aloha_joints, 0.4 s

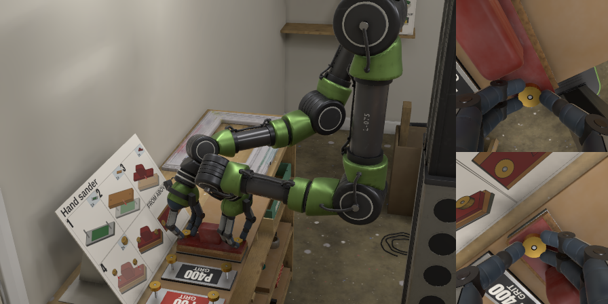R joints -36 18 71 18 -52 151, 522 129 923, 0 0 -100, -52 -85 0, 16, tips 0 -16 144, 12 18 146, -12 15 146. L joints -6 -7 102 38 -109 73, 377 124 923, 0 -1 -100, -52 -85 1, 16, tips 0 17 144, 12 -16 146, -12 -16 146. Torso joints 794. Base. Camera 36 1272 1781, 27 -85 -45, -96 -29 -3
[-0.108, -0.125, 1.772, 0.668, -1.910, 1.270, 0.13, 0.000, 0.017, 0.144, 0.012, -0.016, 0.146, -0.012, -0.016, 0.146, -0.622, 0.319, 1.233, 0.321, -0.914, 2.628, 0.12, 0.000, -0.016, 0.144, 0.012, 0.018, 0.146, -0.012, 0.015, 0.146, 0.794, 0.000, 0.000, 0.000]

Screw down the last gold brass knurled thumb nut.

[-0.089, -0.176, 1.820, 0.702, -1.738, 1.484, 0.18, 0.000, 0.020, 0.145, 0.012, -0.019, 0.146, -0.012, -0.020, 0.146, -0.583, 0.354, 1.182, 0.527, -1.044, 2.247, 0.18, 0.000, -0.020, 0.144, 0.012, 0.021, 0.146, -0.012, 0.018, 0.146, 0.794, 0.000, 0.000, 0.000]
